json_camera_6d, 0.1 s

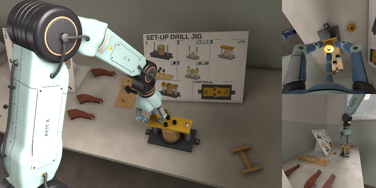R 45 86 946, 18 63 75, 89 -43 15, 36, tips 0 -26 146, 22 13 146, -22 13 147. Base. Camera 904, -17 -64 -75
{"arm": {"position": [0.045, 0.086, 0.946], "rotation": [-0.420, -0.643, 0.640, 0.890, -0.432, 0.149], "gripper": 0.036, "thumb": [0.000, -0.026, 0.146], "index": [0.022, 0.013, 0.146], "middle": [-0.022, 0.013, 0.147]}, "base": [0.000, 0.000, 0.000]}

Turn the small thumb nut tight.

{"arm": {"position": [0.045, 0.086, 0.946], "rotation": [-0.780, -0.378, 0.499, 0.601, -0.676, 0.427], "gripper": 0.036, "thumb": [0.000, -0.026, 0.146], "index": [0.022, 0.013, 0.146], "middle": [-0.022, 0.013, 0.146]}, "base": [0.000, 0.000, 0.000]}
